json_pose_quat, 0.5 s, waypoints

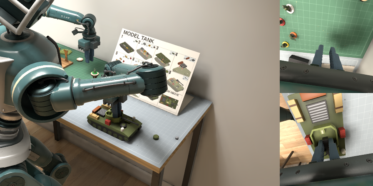R 357 -78 76, 5 -7 -100, 87 49 1, 14. L 418 378 92, -1 0 -100, 92 38 -1, 18. Base. Camera -118 -1010 888, 44 71 -56, 87 -48 7
{"right": {"position": [0.357, -0.078, 0.076], "rotation": [0.040, 0.502, 0.864, -0.020], "gripper": 0.014}, "left": {"position": [0.418, 0.378, 0.092], "rotation": [0.003, -0.556, -0.831, 0.001], "gripper": 0.018}, "base": [0.000, 0.000, 0.000]}

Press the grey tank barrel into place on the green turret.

{"right": {"position": [0.358, -0.078, 0.071], "rotation": [0.045, 0.504, 0.862, -0.018], "gripper": 0.011}, "left": {"position": [0.418, 0.377, 0.092]}}
